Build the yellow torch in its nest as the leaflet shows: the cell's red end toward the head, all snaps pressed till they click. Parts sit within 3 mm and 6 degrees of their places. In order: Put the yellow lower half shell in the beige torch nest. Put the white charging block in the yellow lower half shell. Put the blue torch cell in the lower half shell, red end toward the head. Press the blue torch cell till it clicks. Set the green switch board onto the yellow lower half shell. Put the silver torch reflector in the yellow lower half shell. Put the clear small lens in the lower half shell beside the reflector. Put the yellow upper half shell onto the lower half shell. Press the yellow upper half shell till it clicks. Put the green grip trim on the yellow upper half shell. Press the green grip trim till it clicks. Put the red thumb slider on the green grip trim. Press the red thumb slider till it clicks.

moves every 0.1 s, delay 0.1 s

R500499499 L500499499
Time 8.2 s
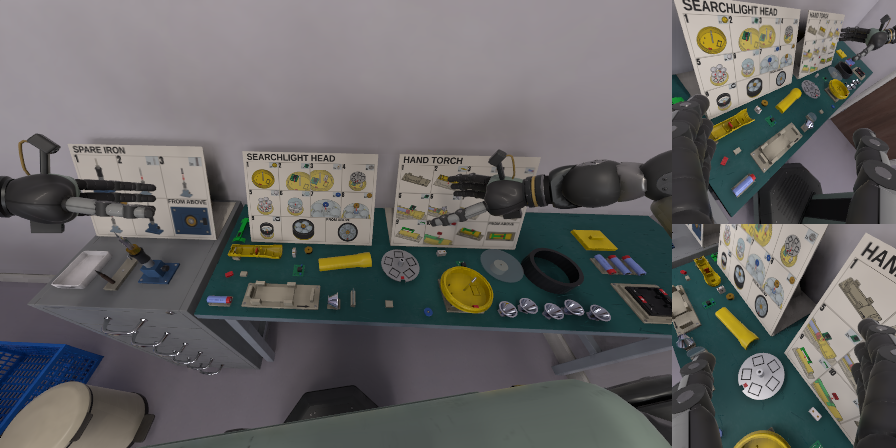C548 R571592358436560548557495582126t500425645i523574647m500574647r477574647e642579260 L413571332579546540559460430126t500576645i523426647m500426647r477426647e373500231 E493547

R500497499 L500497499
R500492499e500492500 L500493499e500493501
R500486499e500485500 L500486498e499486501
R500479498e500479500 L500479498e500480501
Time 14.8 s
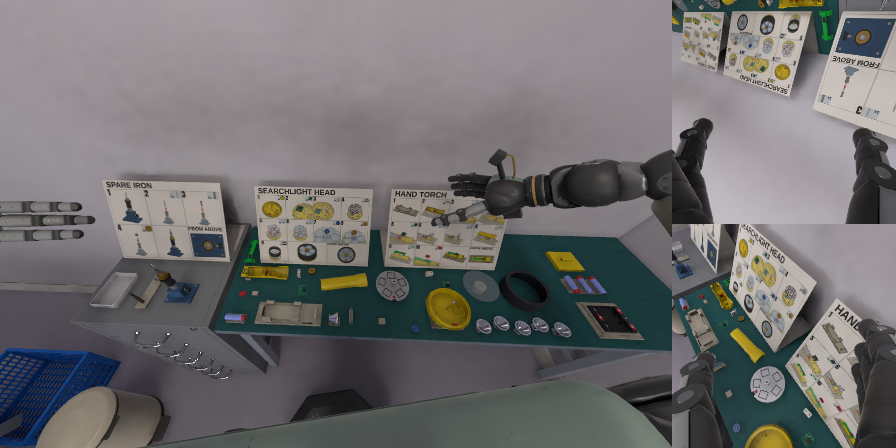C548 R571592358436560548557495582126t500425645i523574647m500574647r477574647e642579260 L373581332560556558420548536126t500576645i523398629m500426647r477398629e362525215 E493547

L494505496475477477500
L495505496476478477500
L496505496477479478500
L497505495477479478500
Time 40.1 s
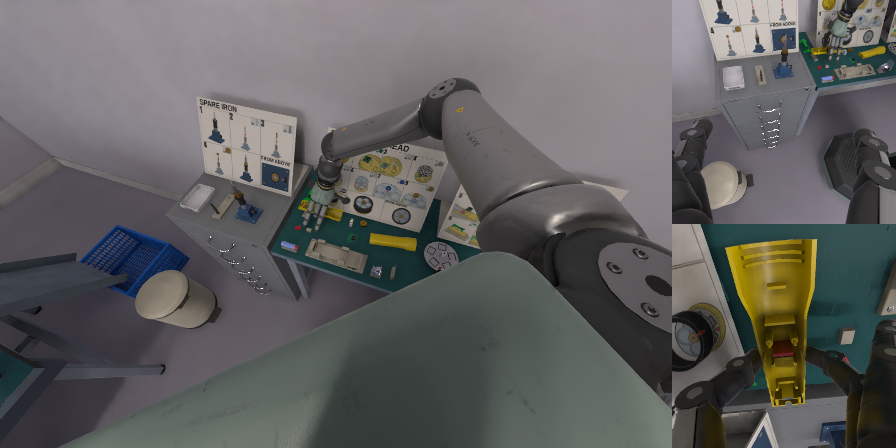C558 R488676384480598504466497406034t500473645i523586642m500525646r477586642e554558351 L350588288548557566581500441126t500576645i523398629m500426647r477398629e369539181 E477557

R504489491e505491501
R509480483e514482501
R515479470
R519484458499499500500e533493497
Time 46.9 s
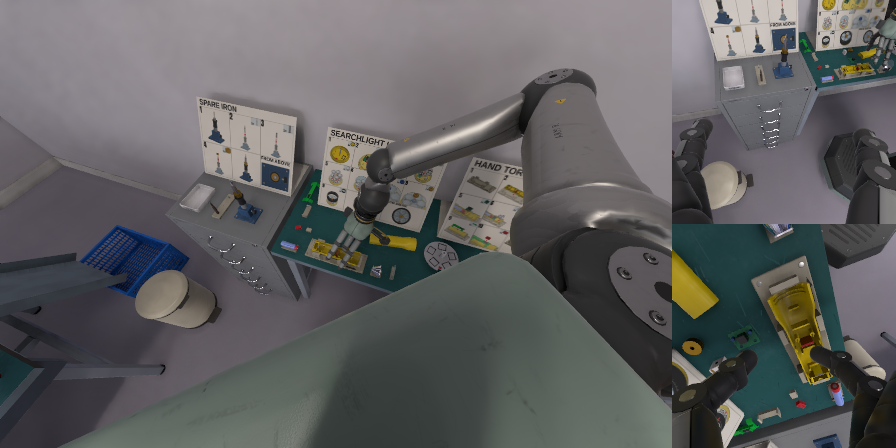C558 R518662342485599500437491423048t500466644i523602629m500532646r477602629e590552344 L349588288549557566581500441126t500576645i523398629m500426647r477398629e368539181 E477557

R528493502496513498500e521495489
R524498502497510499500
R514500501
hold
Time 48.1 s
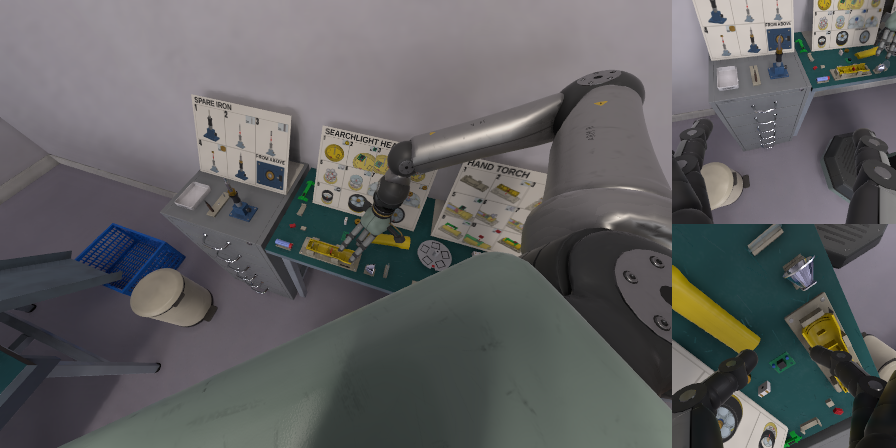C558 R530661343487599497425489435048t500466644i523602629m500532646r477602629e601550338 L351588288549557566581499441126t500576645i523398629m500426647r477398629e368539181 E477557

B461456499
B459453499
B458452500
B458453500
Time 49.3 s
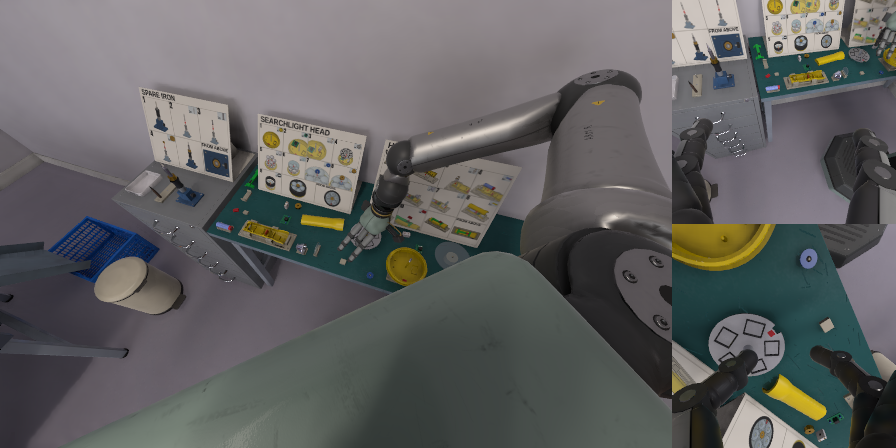C558 R528661344486599498425488435048t500466644i523602629m500532646r477602629e599550339 L349587289548558566581500441126t500576645i523398629m500426647r477398629e366540182 E477557

hold
hold
hold
hold
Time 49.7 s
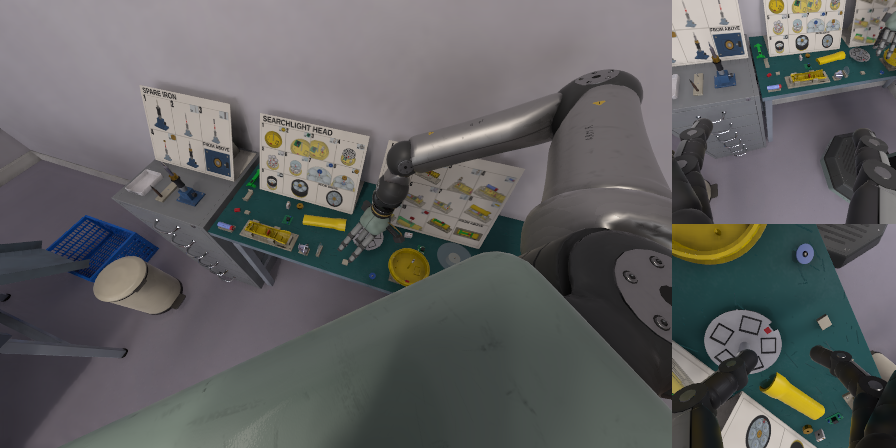C558 R529661343487599498425488435048t500466644i523602629m500532646r477602629e601550338 L350588288549557566581500441126t500576645i523398629m500426647r477398629e368539181 E477557

hold
hold
hold
L510504508497500502500t500499500m500502500
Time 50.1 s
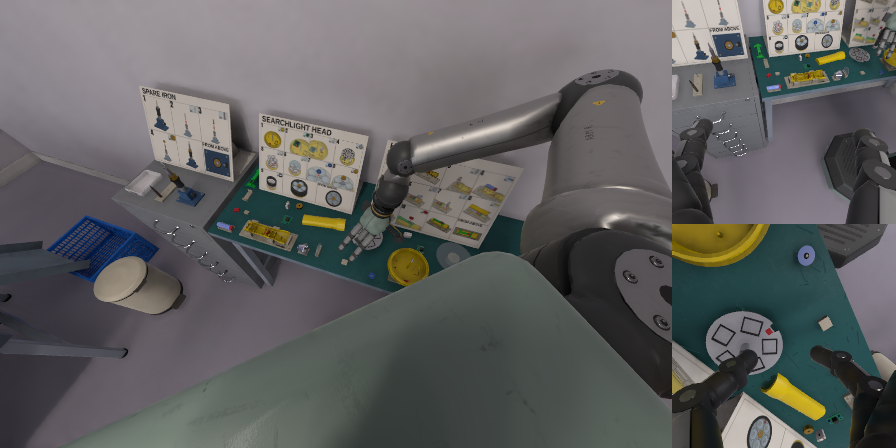C558 R529661343487599497425488435048t500466644i523602629m500532646r477602629e601550338 L349588289548557566581500441126t500576645i523398629m500426647r477398629e368540181 E477557

L520509519495500504500t500495500m500505500
L526515529494500505500t500492500m500508500
L529520534493500505500t500490500m500509500
L530523535493500505500t500490500m500510500
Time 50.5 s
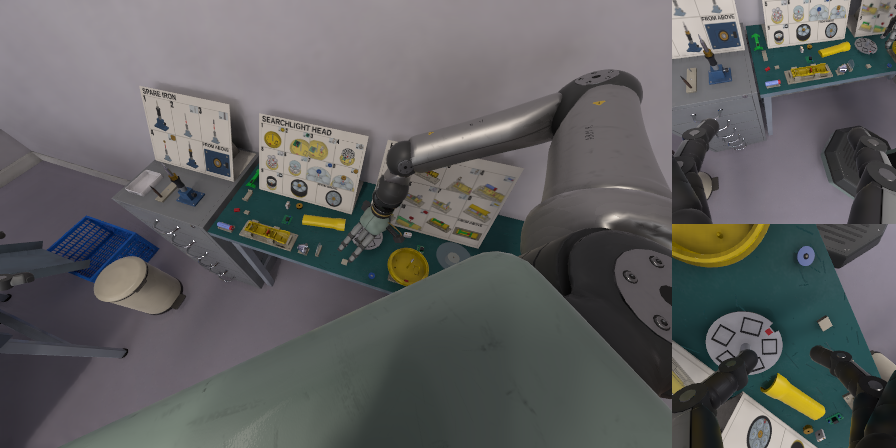C558 R528661343487599498425488435048t500466644i523602629m500532646r477602629e600550339 L357593298545565561581500441118t500569645i523398629m500433647r477398629e365544186 E477557

L529524535494500505500t500491500m500510500
L529525535494500505500t500493500m500511500
L531525535495500504500t500494500m500511500
L530525535495500504500t500494499m500511500
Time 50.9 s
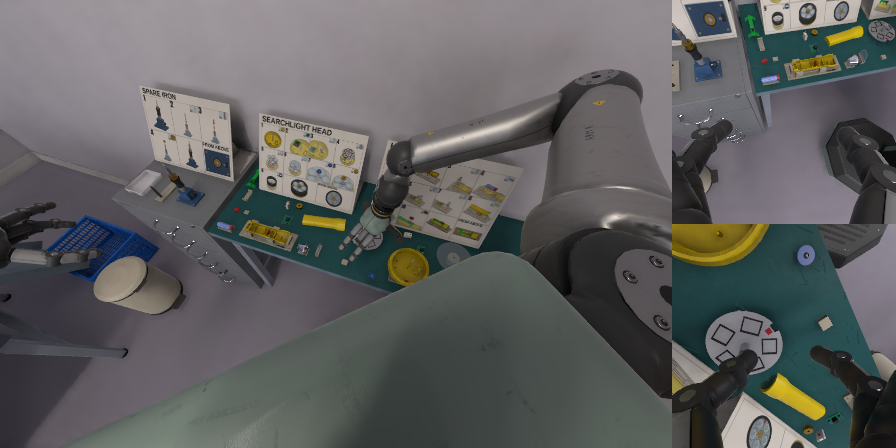C558 R529661343487599497425488435048t500466644i523602629m500532646r477602629e601550338 L369605313541573555581500441096t500559646i523398629m500446647r477398629e361558200 E477557

L530526535496500504500t500493499m500511500
L530526535497500503500t500493499m500511500
L530526534497500502500t500492500m500512500
L530526533497499502500t500491500m500512500
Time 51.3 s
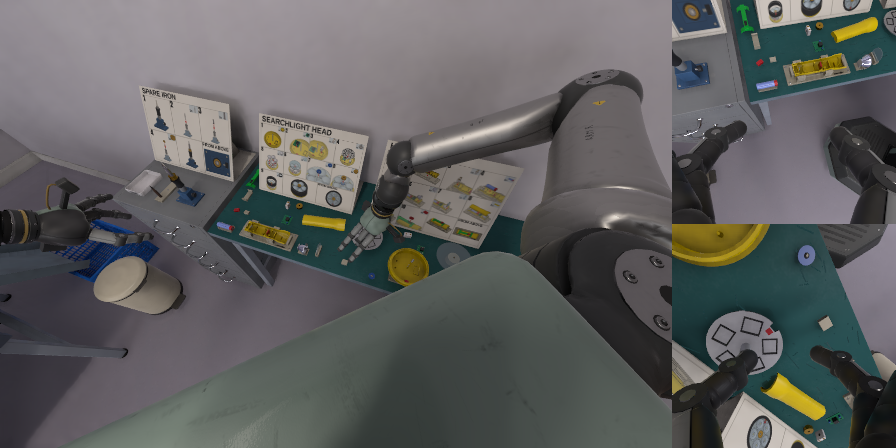C558 R529661343487599497425488435048t500466644i523602629m500532646r477602629e601550338 L382616328538578550580500441075t500552645i523398629m500459647r477398629e361570217 E477557

L530526533498497503500t500491500m500512500
L530526533498496504500t500491500m500512500e511516537
L530526533498495503500t500491500m500512500e513515537
L531526533498494503500t500491500m500506500
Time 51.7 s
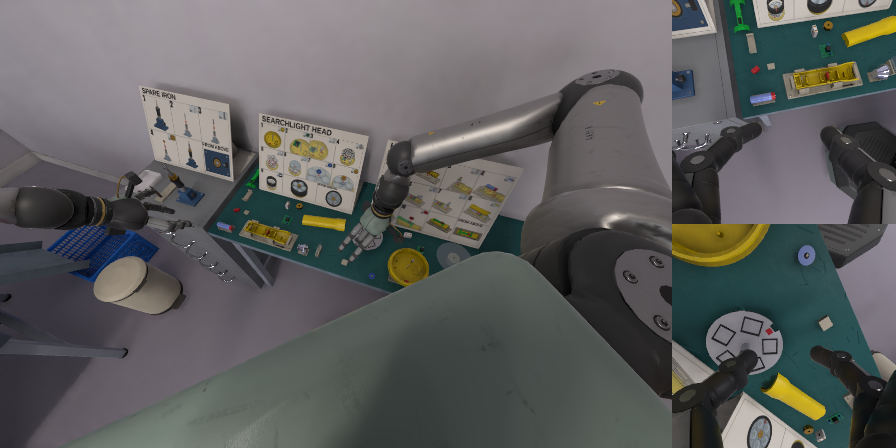C558 R529661343487599498425488435048t500466644i523602629m500532646r477602629e601550338 L394628343532581548583500444052t500543645i523398629m500473647r477398629e365578234 E477557

L531527532498494503500t500489500m500505500
L531526532499494503500t500488500
L531526531499493502500t500488500
L532526531500493502500
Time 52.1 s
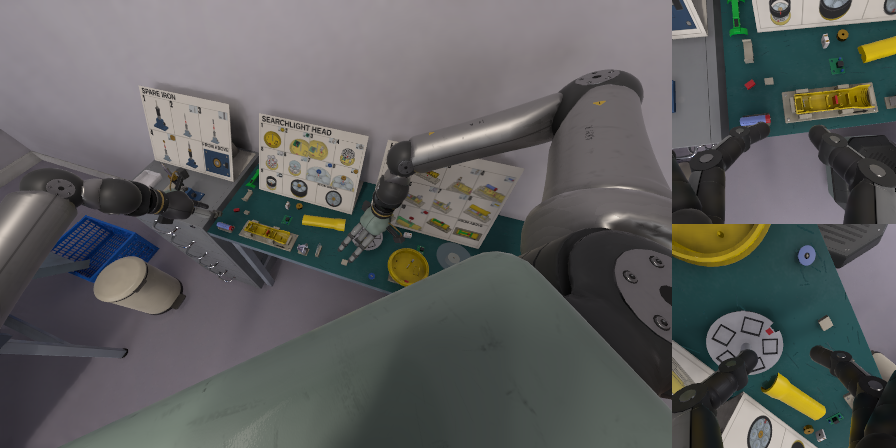C558 R529661343487599497425488435048t500466644i523602629m500532646r477602629e601550338 L407640358525584549587502452034t500531645i523398629m500479647r477398629e373585249 E477557

L532526530501493502500t500492498i500501501m500514495r500501501
L533526530501493502500t500498500i500499500m500501500r500499500
L533526530502493501500t500497500e528512528
L534526529503493501500t500498501
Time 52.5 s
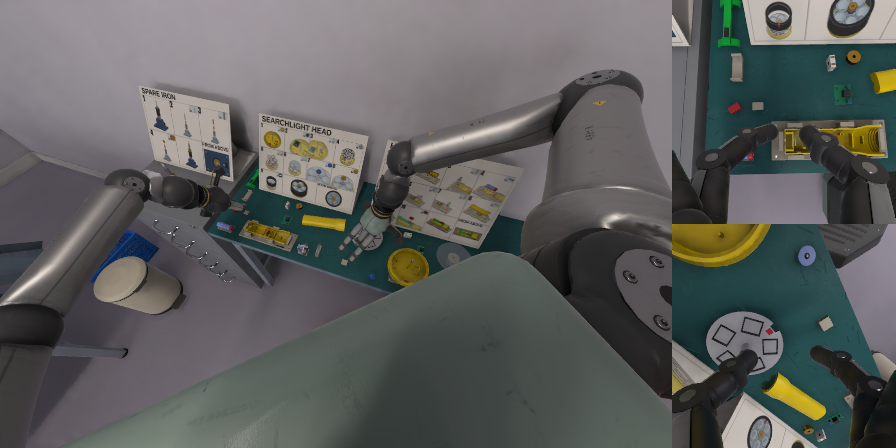C558 R529661343487599497425488435048t500466644i523602629m500532646r477602629e601550338 L421652372518584551592504461021t500524645i523397629m500485645r477397629e384592262 E477557

L534525528503493501500i500501501r500501501
L536525527504494500500t500498500
L536524526505494500500m500499500
L536523524506494500500e533511517
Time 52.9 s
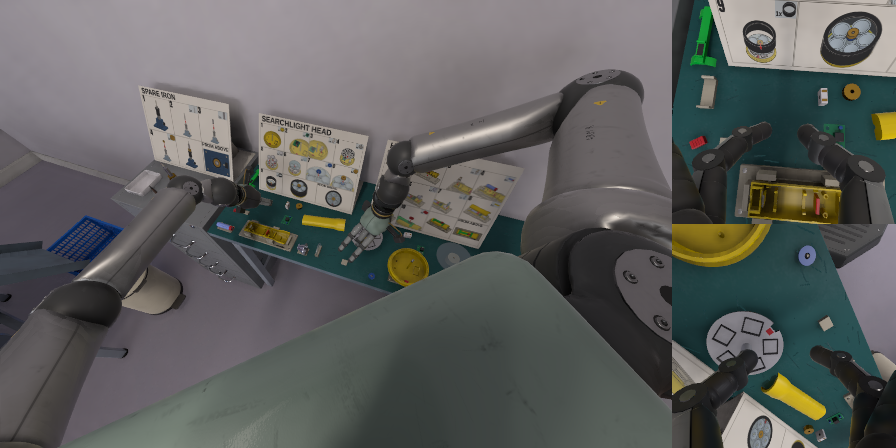C558 R528661343487599497425488435048t500466644i523602629m500532646r477602629e600550338 L436663385513582556595505470023t500522645i523397629m500481647r477397629e397597272 E477557

L536521521507495499500e532509514
L530516516507497499500
L523511510506498499500
L512505504504498500500
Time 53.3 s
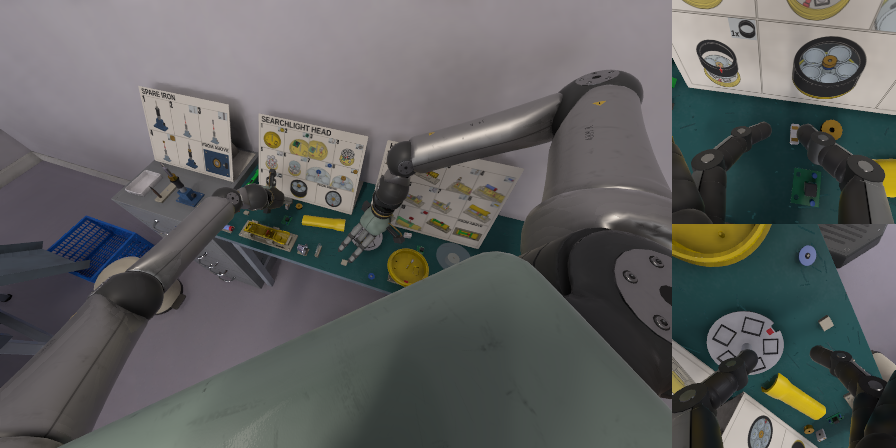C558 R528661343487599497425488435048t500466644i523602629m500532646r477602629e600550337 L451672394510577563597507476023t500521645i523397629m500481647r477397629e410602278 E477557

L504501500502499500500
hold
L499499498
L499500498
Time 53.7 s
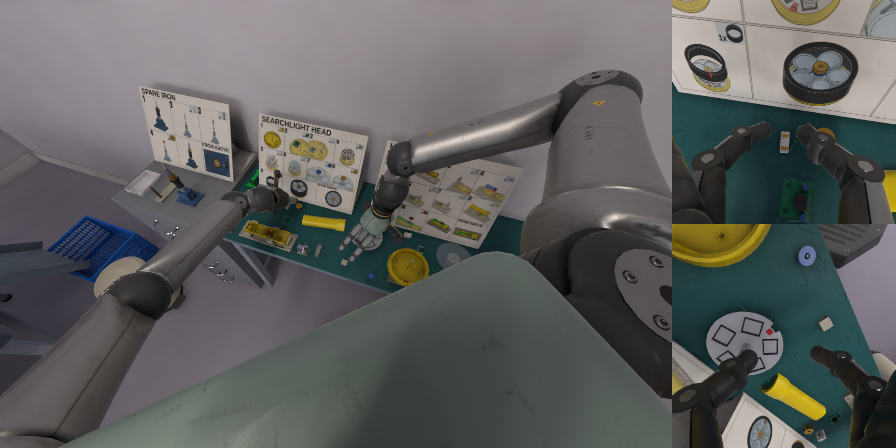C558 R528661343487599497425488435048t500466644i523602629m500532646r477602629e600550338 L453673395510575565597507477023t500521645i523397629m500481647r477397629e413603278 E477557

L499507496501502500500
L499514494501503500500
L498515495
L499512497
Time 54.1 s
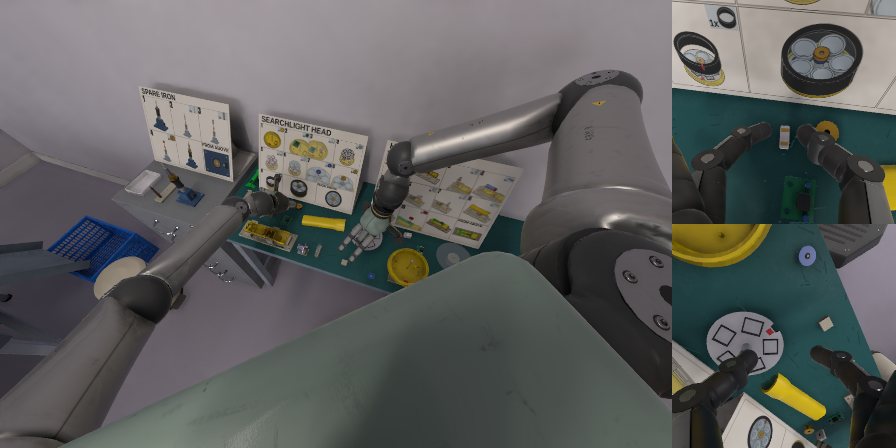C558 R528661343487599497425488435048t500466644i523602629m500532646r477602629e600550338 L453677393511575565597507475023t500521645i523397629m500481647r477397629e413605277 E477557

L500511498
L500509498
hold
hold
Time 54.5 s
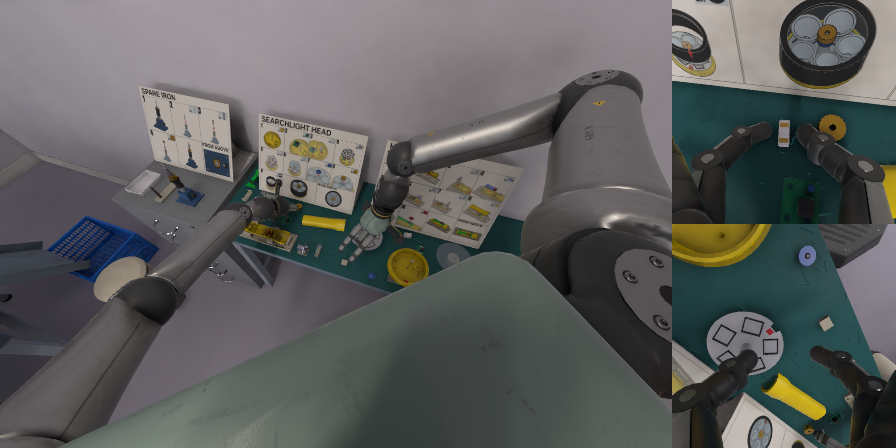C558 R528661343487599497425488435048t500466644i523602629m500532646r477602629e600550338 L453682393511575565597507475023t500521645i523397629m500481647r477397629e415606277 E477557

hold
Lt500496500m500504500
Lt500495500m500506500
Lt500495500
Lt500495500m500506500
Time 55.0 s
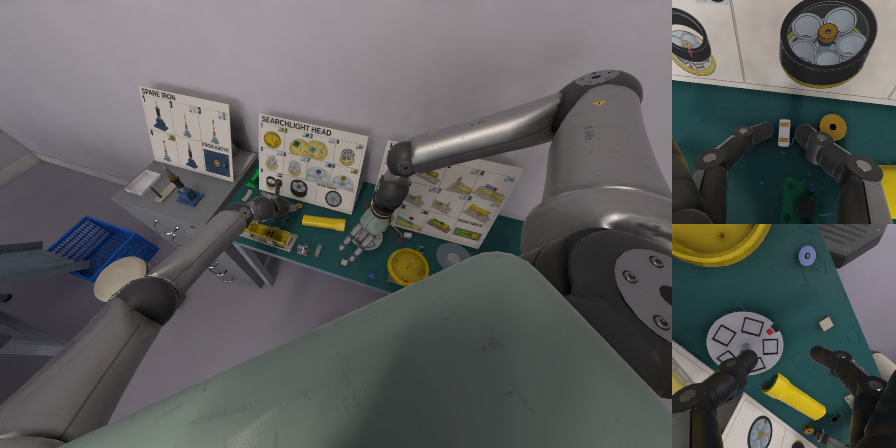C558 R528661343487599497425488435048t500466644i523602629m500532646r477602629e600550338 L453681393511575565597507475018t500519645i523397629m500483647r477397629e415606277 E477557

Lt500495500m500505500
Lt500498499m500504498
Lt500495498i500503503m500508497r500503503
Li500505505m500507497r500505505
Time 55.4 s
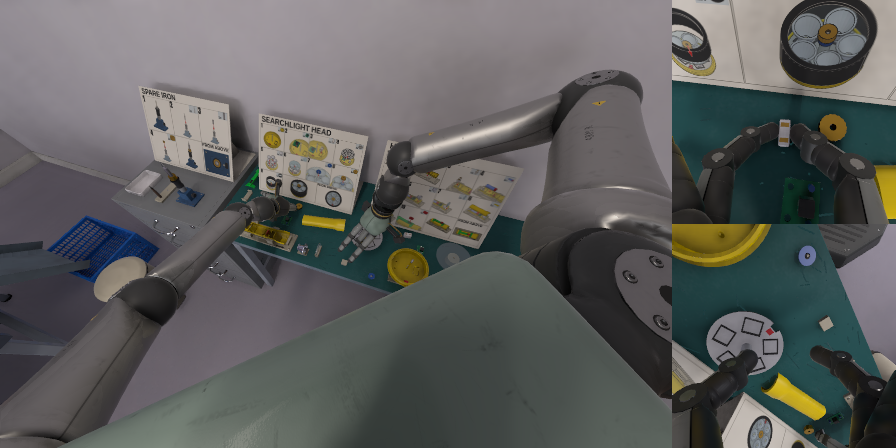C558 R528661343487599497425488435048t500466644i523602629m500532646r477602629e600550338 L453681393511575565597507475008t500514645i523397629m500489647r477397629e415606277 E477557

L500498499i500506505m500506498r500506505
L500496499i500506505r500506505
L500492499
L499488498i500501501r500501501e495495503
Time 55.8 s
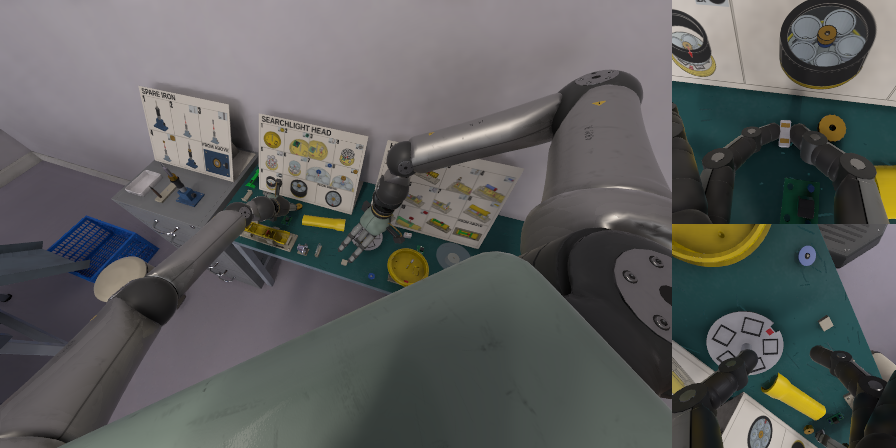C558 R528661343487599497425488435048t500466644i523602629m500532646r477602629e600550338 L453681393511575565597507475006t500514645i523405636m500490646r477405636e415606277 E477557

L499489498
hold
L500498499
hold
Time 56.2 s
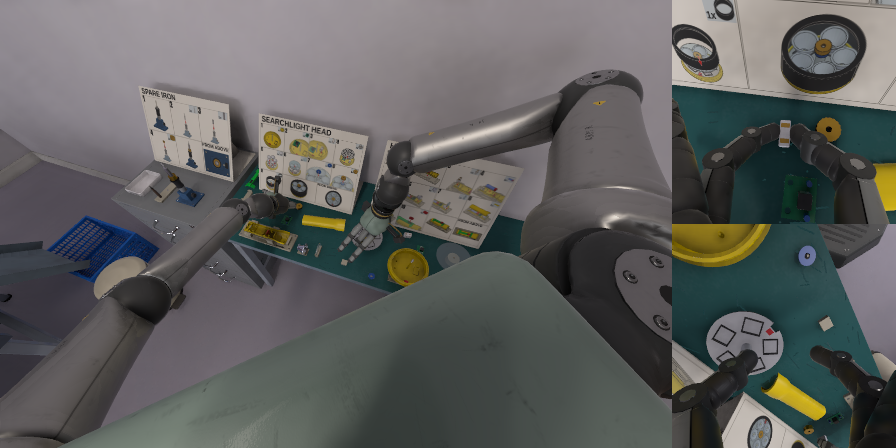C558 R528661343487599497425488435048t500466644i523602629m500532646r477602629e600550338 L453677393511575565597507475006t500514644i523406636m500490646r477406636e413605277 E477557

hold
hold
hold
L499499498
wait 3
L494491489500501500500
L487484478
L478480468500501500500
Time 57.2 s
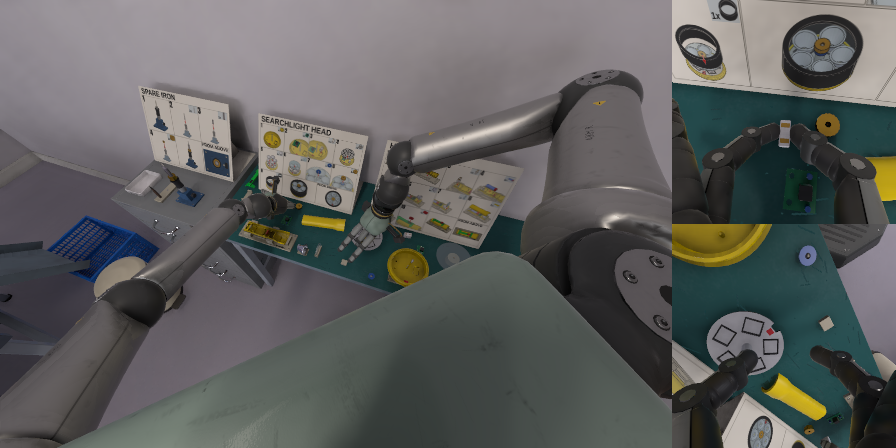C558 R528661343487599497425488435048t500466644i523602629m500532646r477602629e600550337 L451675390512575565596508474006t500514644i523406636m500490646r477406636e410605275 E477557

L472480464500502499500e462497472
L465482465500503499500e461493470
L461488467500503499500e465492470
L459495471
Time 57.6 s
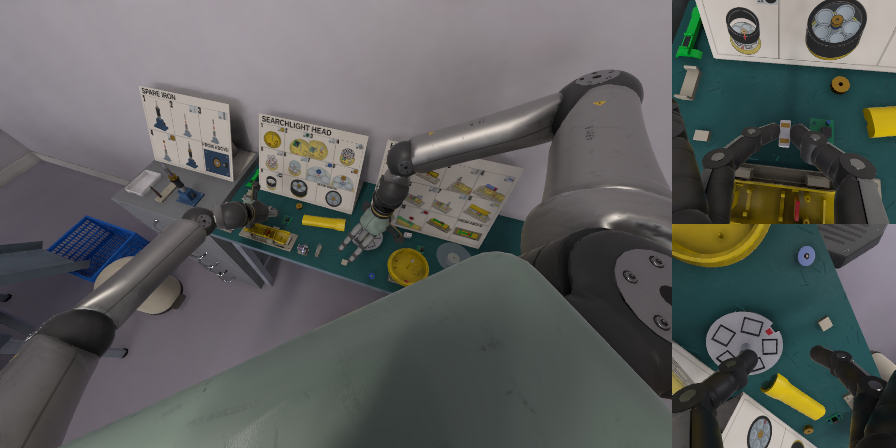C558 R528661343487599497425488435048t500466644i523602629m500532646r477602629e600550338 L438667376514575565596507472006t500514644i523406636m500490646r477406636e394604263 E477557

L459501475499502500500
L465506480499502500500
L475509486500502500500
L487506492
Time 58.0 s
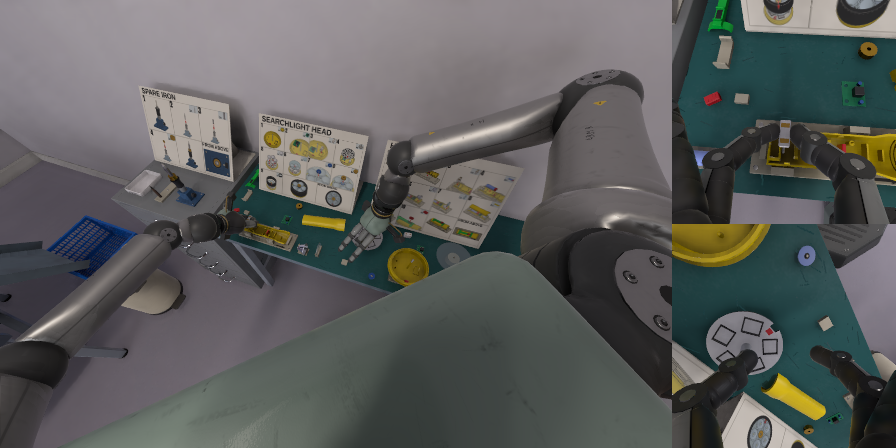C558 R529661343487599497425488435048t500466644i523602629m500532646r477602629e601550338 L423669366516575564595507469006t500514644i523406636m500490646r477406636e384601251 E477557

L495502497
hold
hold
hold
L500501499
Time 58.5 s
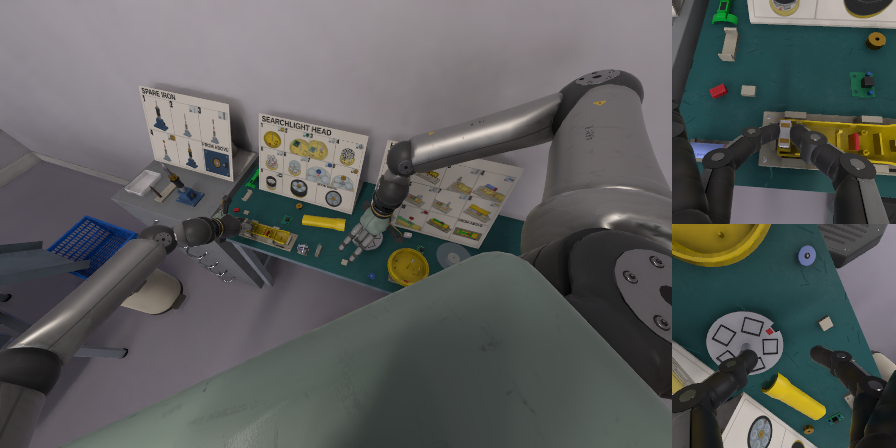C558 R528661343487599497425488435048t500466644i523602629m500532646r477602629e600550338 L420670365516575564595507468006t500514644i523406636m500490646r477406636e382601248 E477557

L500503499500500501500
L500504499
L500504499
L500504499
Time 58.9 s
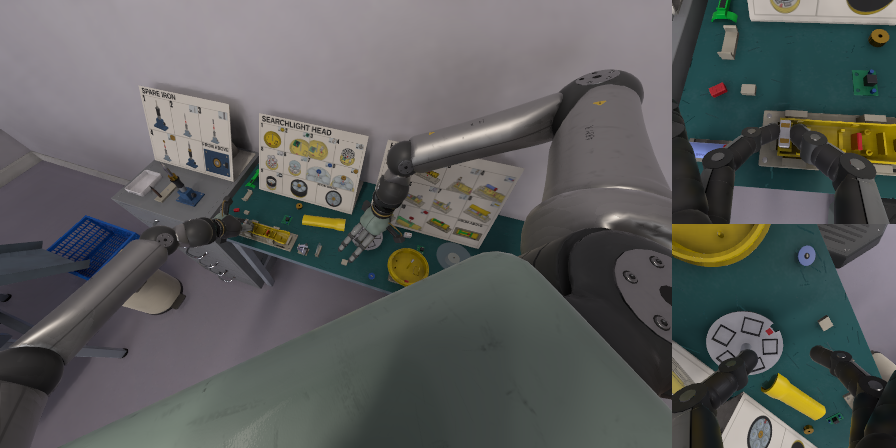C558 R529661343487599497425488435048t500466644i523602629m500532646r477602629e601550338 L420671365515575564595508468006t500514644i523406636m500490646r477406636e383602248 E477557

L500504499
L500504499e501499502
L500504499e501499502
L499505499e501500502
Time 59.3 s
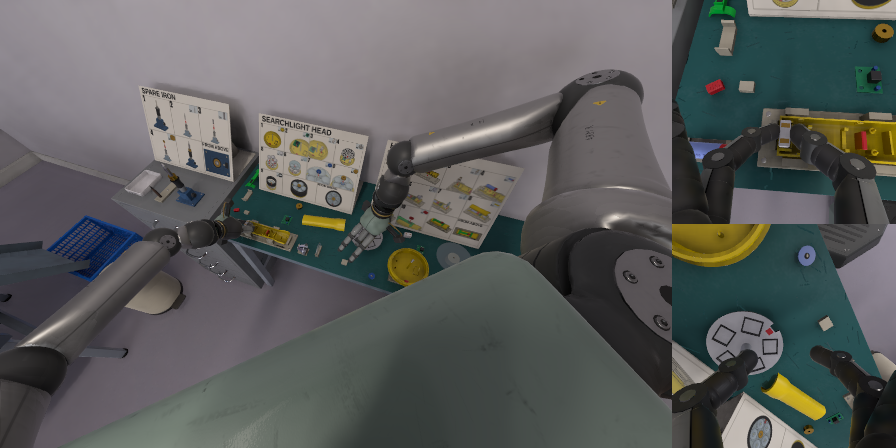C558 R529661343487599497425488435048t500466644i523602629m500532646r477602629e600550338 L420674365516575564595507468006t500514644i523406636m500490646r477406636e383602249 E477557

L500499499e501500502
hold
hold
hold
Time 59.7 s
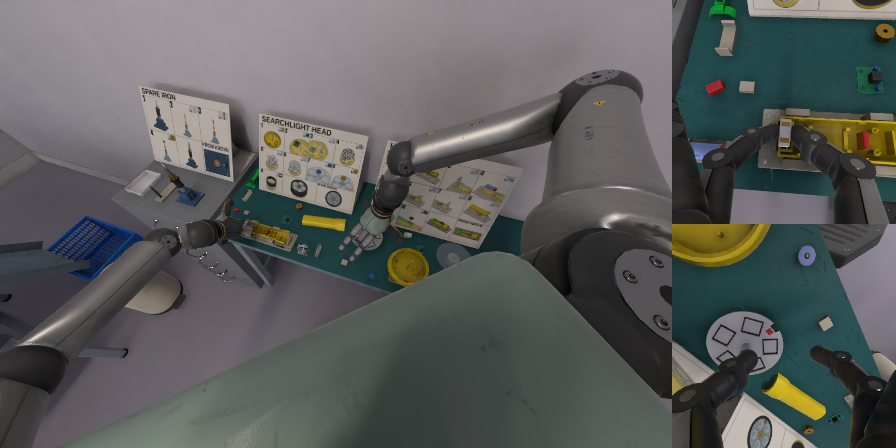C558 R528661343487599497425488435048t500466644i523602629m500532646r477602629e600550338 L420674366515575564595508468006t500514644i523406636m500490646r477406636e383602249 E477557

hold
hold
L500497498m500504499
L500495498
L500494499
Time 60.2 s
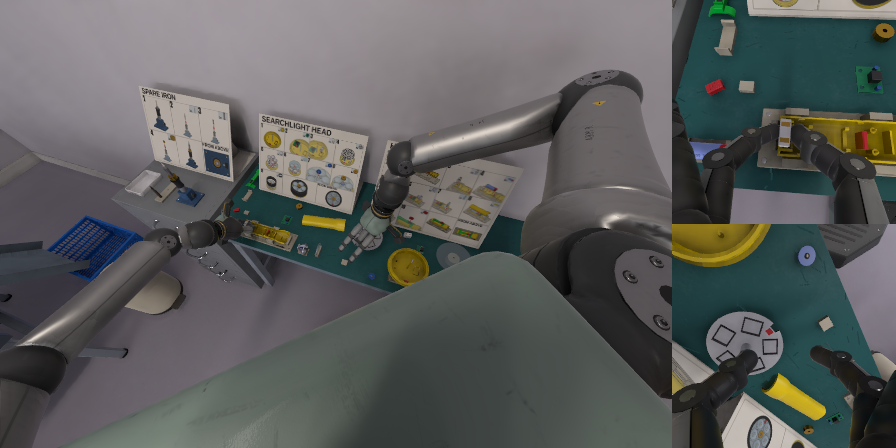C558 R529661343487599497425488435048t500466644i523602629m500532646r477602629e600550338 L420673365515575564595508468006t500514644i523406636m500490646r477406636e383602249 E477557

L500494500
L500496499
R500499499
L500499499
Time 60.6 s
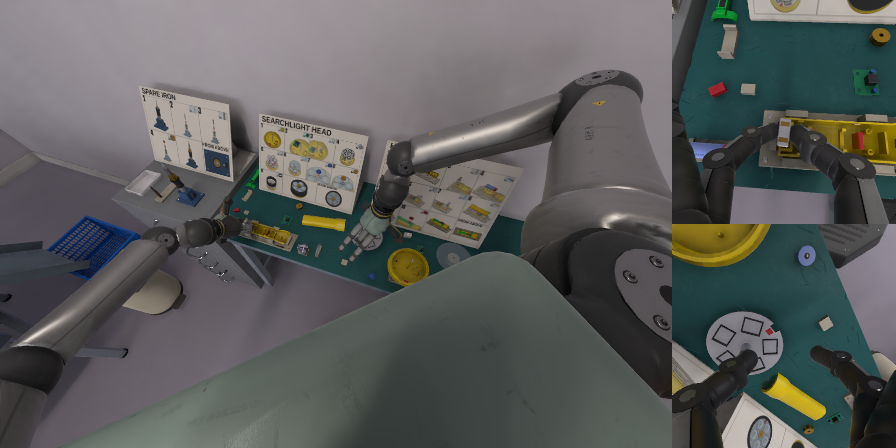C558 R529661343487599497425488435048t500466644i523602629m500532646r477602629e600550338 L420672365515575564595508468006t500513644i523406636m500489647r477406636e383601248 E477557

hold
L500499499501499500500
L501500498502497500500
L502502497502495500500t500496499m500506498
L502503498502496500500
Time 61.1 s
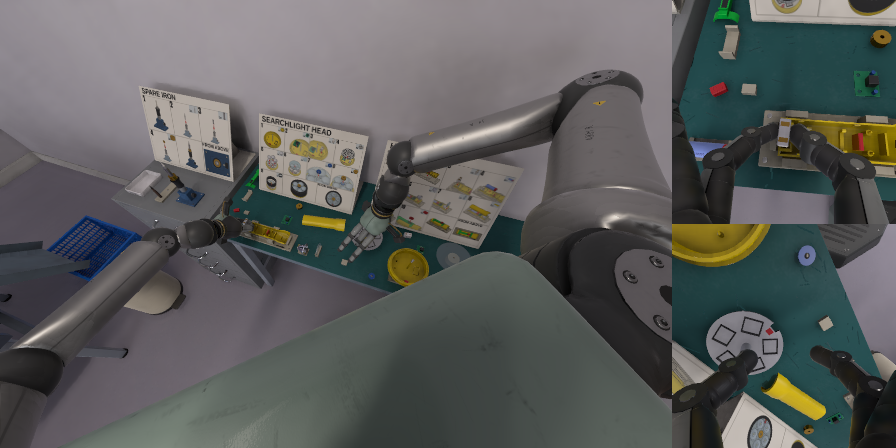C558 R529661343487599497425488435048t500466644i523602629m500532646r477602629e600550338 L420672365514575565595508470006t500513644i523406636m500489647r477406636e383602248 E477557

L501503499
L500504499
L500505499
L500505499
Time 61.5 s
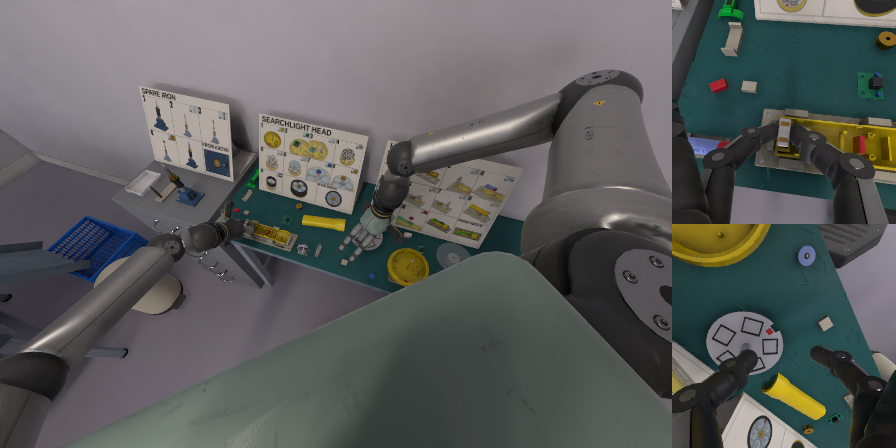C558 R528661343487599497425488435048t500466644i523602629m500532646r477602629e600550338 L420673365512573567596508474006t500513645i523406636m500489647r477406636e384604247 E477557

L500504499
L500503499
L500503499
L500503499
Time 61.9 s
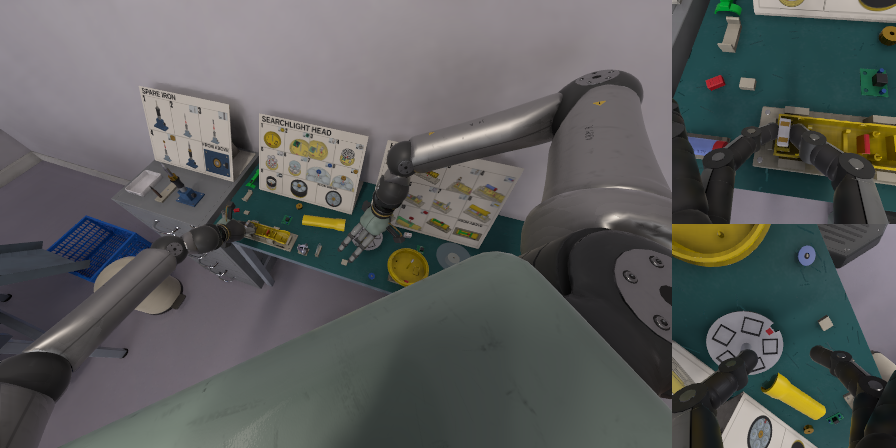C558 R528661343487599497425488435048t500466644i523602629m500532646r477602629e600550338 L420675365512573567596508474006t500513645i523406636m500489647r477406636e384605247 E477557

L500499499
hold
hold
hold
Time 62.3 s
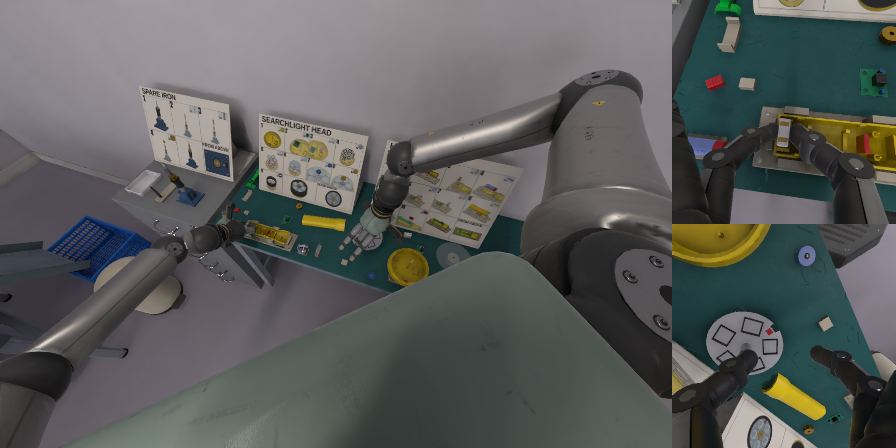C558 R528661343487599497425488435048t500466644i523602629m500532646r477602629e600550338 L420675365512573567596508474006t500513644i523406636m500489647r477406636e384605247 E477557

hold
hold
Lt500498499m500504498
Lt500499500m500501500
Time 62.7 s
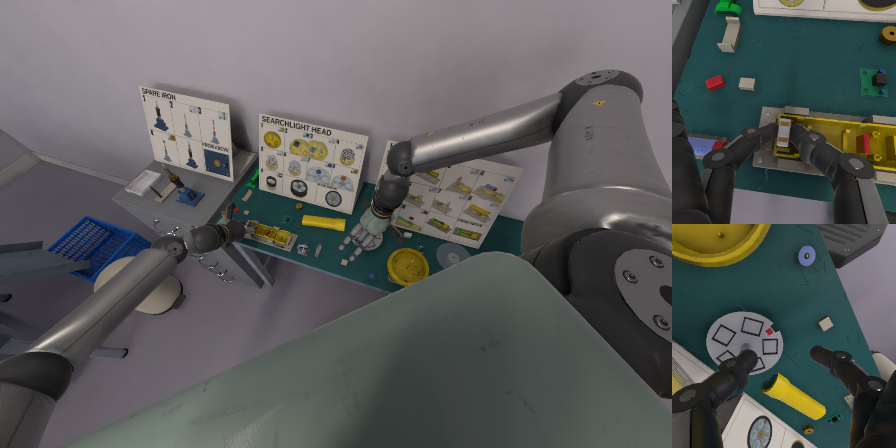C558 R528661343487599497425488435048t500466644i523602629m500532646r477602629e600550338 L420675365512573567596508474006t500513644i523406636m500489647r477406636e384605247 E477557

Lt500501500m500499500
hold
Lt500502500m500499500
Lt500502500
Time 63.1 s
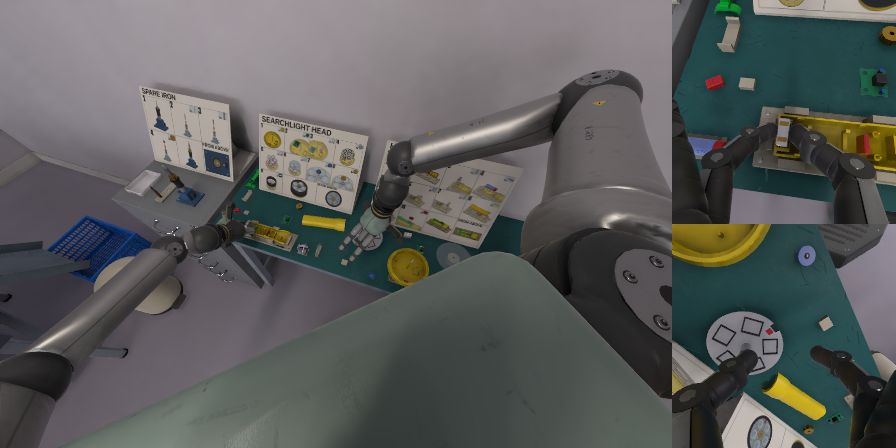C558 R528661343487599497425488435048t500466644i523602629m500532646r477602629e600550338 L420675365512573567596508474008t500513644i523406636m500487647r477406636e384605247 E477557

Lt500505500m500496499
Lt500505500
Lt500505500m500497500
L500499499
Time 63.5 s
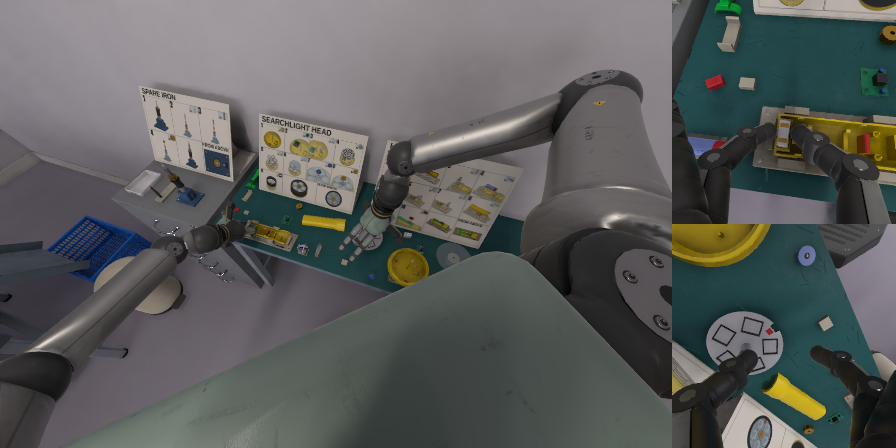C558 R528661343487599497425488435048t500466644i523602629m500532646r477602629e600550338 L420676365512573567596508474014t500517644i523406636m500485646r477406636e384605247 E477557

L500497499t500500501i500497497r500497497
L500494499i500494495r500494495
L499490499i500493494r500493494
L499486499t500499500i500493494r500493494
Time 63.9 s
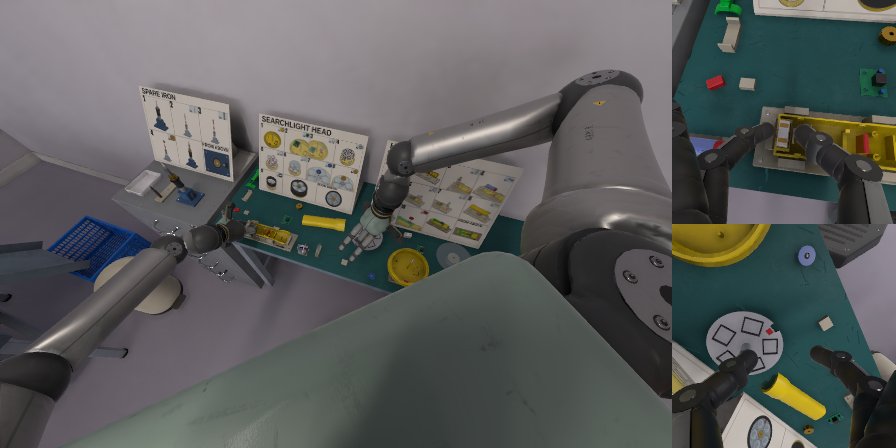C558 R529661343487599497425488435048t500466644i523602629m500532646r477602629e600550338 L421675365512573567596508474018t500519645i523405636m500483647r477405636e384604247 E477557

L500486499i500496497r500496497
L501491499i500496496r500496496
hold
hold
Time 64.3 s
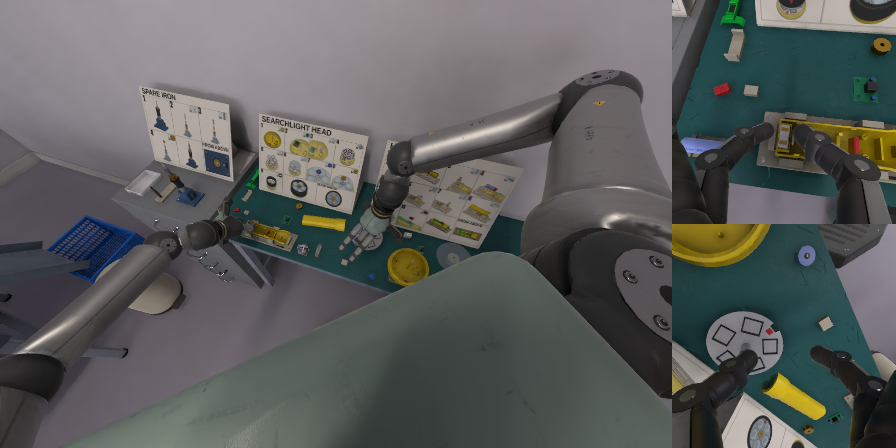C558 R528661343487599497425488435048t500466644i523602629m500532646r477602629e600550338 L421670365512573567596508474017t500518645i523400632m500483647r477400632e383603246 E477557

L497495497504494499500t500501500
L495491494509489498500t500504500i500499499m500496500r500499499
L495491491510486498500t500507500m500493500
L495491490509484498500
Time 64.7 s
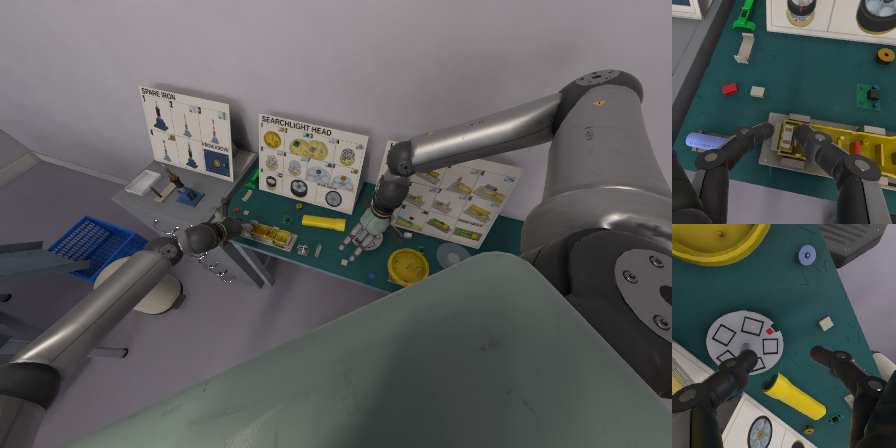C558 R528661343487599497425488435048t500466644i523602629m500532646r477602629e600550338 L419668364507569572598508482019t500519645i523398629m500483647r477398629e382605242 E477557

L494493490507483499500e503508488
L492495492506483500500m500499500
L491497494505482500500
L491499496504482500500
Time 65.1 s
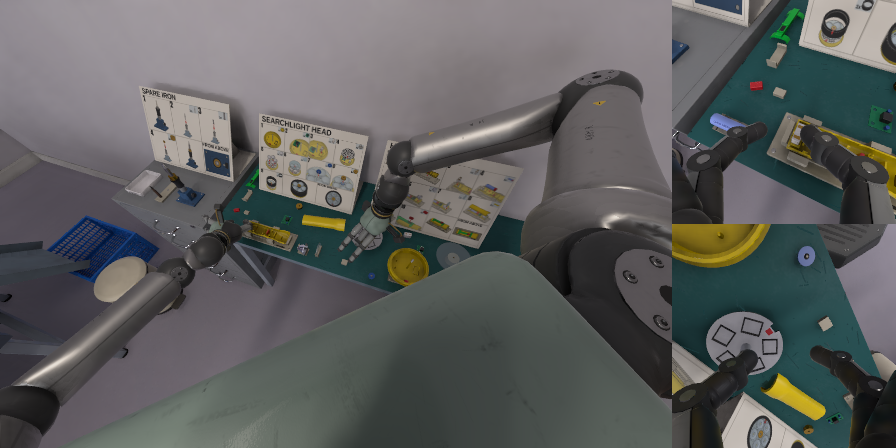C558 R528661343487599497425488435048t500466644i523602629m500532646r477602629e600550338 L416665361490561579599507507030t500525645i523398629m500477647r477398629e383608236 E477557

L491500498503482501500
L490501499502482501500
L491502501501482500500e513506519
L491503503501482500500e514504523
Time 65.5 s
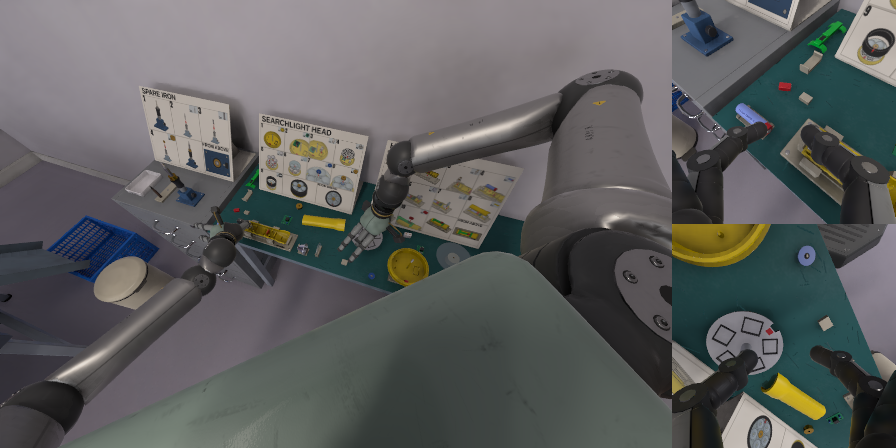C558 R528661343487599497425488435048t500466644i523602629m500532646r477602629e600550338 L411665360469558575594506534030t500525645i523398629m500477647r477398629e389613238 E477557

L491503504500482500500e517504525
L492503504499482499500e518503525
L492502505499482498500
L492504505498482498500
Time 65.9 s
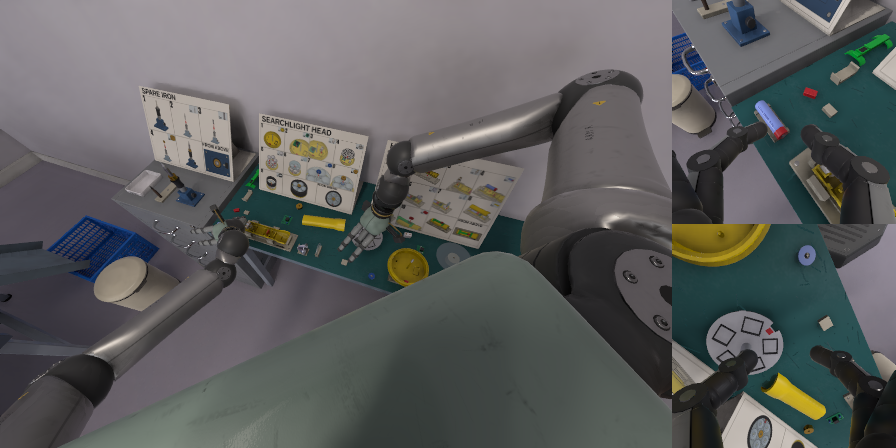C558 R528661343487599497425488435048t500466644i523602629m500532646r477602629e600550338 L407667362451559565582505557030t500525645i523398629m500477647r477398629e395614247 E477557

L492503505497482498500
L492503506497483497500
L491503506497483495500
L491504506497483494500
